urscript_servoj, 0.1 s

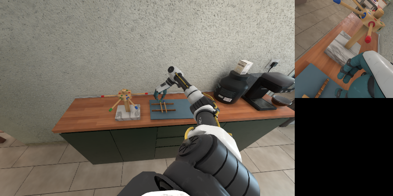R joints 25 64 68 97 -93 -69, 411 -547 148, 1 8 -100, 57 82 7, 16, tips 15 31 125, 23 63 125, 6 62 125, -10 40 66, -22 39 59. Torso joints 457. Base. Head -44 40. Camera 52 -66 659, 55 -53 -65, -69 -72 0
servoj([0.4304, 1.1149, 1.1921, 1.6977, -1.6209, -1.1980])
rq_move(212)
set_thumb([0.015, 0.031, 0.125])
set_index([0.023, 0.063, 0.125])
set_middle([0.006, 0.062, 0.125])
set_ring([-0.010, 0.040, 0.066])
set_little([-0.022, 0.039, 0.059])
set_torso([0.457])
set_base([0.000, 0.000, 0.0000])
set_head([-0.7682, 0.6998])

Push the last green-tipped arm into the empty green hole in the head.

servoj([0.4249, 1.0689, 1.1099, 1.5846, -1.5401, -1.2408])
set_thumb([0.015, 0.031, 0.124])
set_index([0.024, 0.062, 0.125])
set_little([-0.021, 0.039, 0.059])
set_base([0.000, 0.000, -0.0001])
